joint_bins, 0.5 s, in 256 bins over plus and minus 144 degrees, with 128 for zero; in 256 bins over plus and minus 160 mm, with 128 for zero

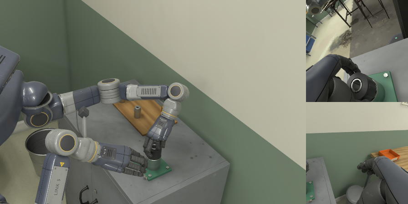R joints 29 93 -40 106 66 -97 74, 474 -40 277, 17 50 -85, 98 -2 18, 96, tips 15 -12 123, 21 106 124, 4 106 125, -13 107 122, -28 104 102. L joints 35 93 -70 47 117 -112 -92, 533 228 104, 0 0 -100, 44 90 0, 55, tips 16 -11 124, 23 -81 126, 7 -81 125, -11 -43 56, -22 -42 51. Torso joints 495. Base. Camera 630 -848 1079, -9 81 -58, 99 15 6

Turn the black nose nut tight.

128 128 128 128 128 128 128 255 128 128 128 128 128 128 128 128 128 128 128 128 128 128 128 142 126 129 149 124 150 163 169 127 131 128 128 125 128 128 125 128 128 130 134 128 130 132 128 128 128 128
